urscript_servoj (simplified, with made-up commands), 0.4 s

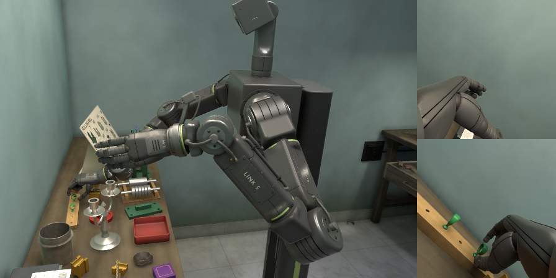R joints 63 25 -107 62 -24 -38 116, 684 -146 42, 54 -3 -84, 83 17 53, 16, tips 13 19 104, 13 60 105, 6 36 62, -8 34 55, -18 33 50. L joints -19 50 54 138 71 -61 86, 421 361 443, 63 -71 -31, -75 -67 1, 81, tips 13 10 103, 18 -89 104, 3 -90 105, -11 -90 102, -24 -88 86. Torso joints 799. Base. Camera 311 1029 689, -10 -94 -33, -100 9 5
right: servoj([1.0954, 0.4304, -1.8761, 1.0838, -0.4173, -0.6718, 2.0174])
right: rq_move(204)
right: set_thumb([0.013, 0.019, 0.104])
right: set_index([0.013, 0.060, 0.105])
right: set_middle([0.006, 0.036, 0.062])
right: set_ring([-0.008, 0.034, 0.055])
right: set_little([-0.018, 0.033, 0.050])
left: servoj([-0.3370, 0.8662, 0.9476, 2.4086, 1.2470, -1.0580, 1.4930])
left: rq_move(0)
left: set_thumb([0.013, 0.010, 0.103])
left: set_index([0.018, -0.089, 0.104])
left: set_middle([0.003, -0.090, 0.105])
left: set_ring([-0.011, -0.090, 0.102])
left: set_little([-0.024, -0.088, 0.086])
set_torso([0.799])
set_base([0.000, 0.000, 0.0000])

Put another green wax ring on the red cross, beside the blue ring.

right: rq_move(237)
right: set_thumb([0.013, 0.026, 0.104])
right: set_index([0.013, 0.051, 0.105])
set_base([0.000, 0.000, 0.0001])
